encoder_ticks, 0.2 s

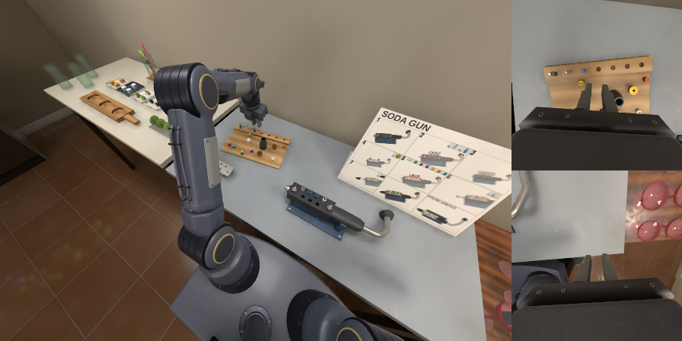R joints -11 -15 -33 108 -27 78 -17, 267 -420 182, 0 0 -100, -1 -100 0, 20. L joints 3 29 -16 79 -7 51 -16, 570 375 108, 29 0 -96, 0 -100 0, 19. Torso joints 496. Base. Head 33 54. Camera 33 39 620, 49 31 -81, 54 -84 0
1918,1873,1674,3276,1735,2941,1858,20,2086,2377,1864,2948,1964,2630,1869,19,496,0,0,2048,2418,2666

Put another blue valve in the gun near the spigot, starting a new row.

1918,1873,1674,3276,1735,2941,1859,20,2143,2437,1877,2874,1990,2631,1821,19,496,0,0,2048,2418,2666
